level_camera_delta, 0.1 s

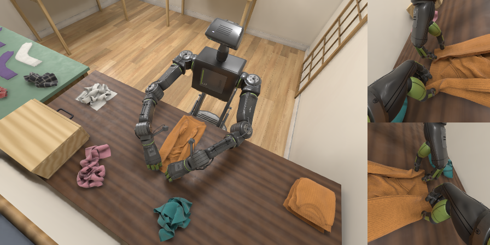R -102 863 320, -1 100 0, 40 0 -92, 29, tips 15 25 125, 21 68 126, 4 68 126, -13 69 122, -28 71 109. L -2 860 264, 0 100 -1, 99 0 15, 27, tips 15 -26 124, 21 -68 126, 4 -68 126, -12 -69 122, -28 -71 110. Base. Camera 886, 4 83 56, 100 -5 0

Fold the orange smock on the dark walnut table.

R500501499500500500501t499501500i500500500m500499499r500501500l500500500 L500501499500500500501t500500500i500500500m500500500r500500500l500500500 B500500500
